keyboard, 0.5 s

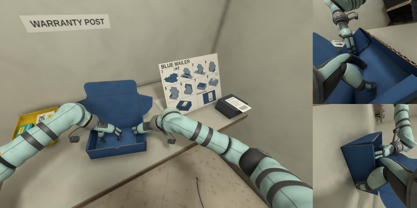R -48 486 389, -12 82 56, -98 -2 -19, 38, tips 13 21 105, 18 75 105, 3 69 106. L -192 505 347, 0 100 0, -96 0 -27, 50, tips 12 -10 104, 17 -72 105, 3 -72 105. Base. Head -10 30. Camera 519, 2 64 77, 100 -3 0

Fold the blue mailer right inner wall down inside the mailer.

R> d2 r3 e1 l1 x5 thumb 0 4 0 index 0 1 0 middle 0 3 0 L> z2
